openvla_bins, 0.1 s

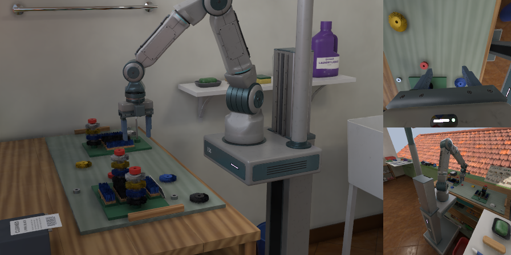R -188 27 1604, 1 96 27, 89 -13 44, 74. Base. Camera 1465, -2 -97 -26

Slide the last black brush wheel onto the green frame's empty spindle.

141 134 114 128 102 122 171 128 128 128
